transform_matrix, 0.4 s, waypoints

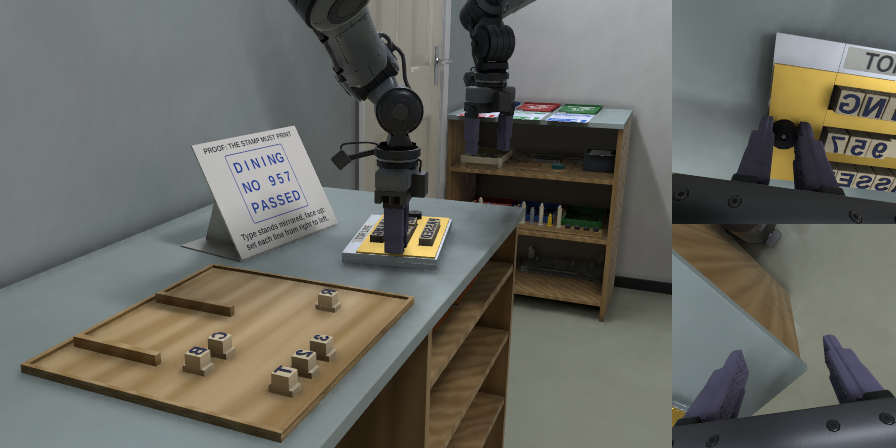R 249 -309 113, 0 0 -100, -59 -81 0, 74. L 276 157 35, 0 0 -100, 15 -99 0, 23. Base. Camera -101 1183 382, 41 -87 -28, -91 -42 -1
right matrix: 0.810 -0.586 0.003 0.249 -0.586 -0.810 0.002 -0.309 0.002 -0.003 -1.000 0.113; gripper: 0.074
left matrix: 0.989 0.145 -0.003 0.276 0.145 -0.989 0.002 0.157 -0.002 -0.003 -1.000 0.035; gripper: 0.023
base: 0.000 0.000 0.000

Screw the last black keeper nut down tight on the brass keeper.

right matrix: 0.810 -0.586 0.003 0.249 -0.586 -0.810 0.002 -0.309 0.001 -0.003 -1.000 0.113
left matrix: 0.989 -0.150 -0.002 0.276 -0.150 -0.989 0.003 0.157 -0.002 -0.003 -1.000 0.035; gripper: 0.015
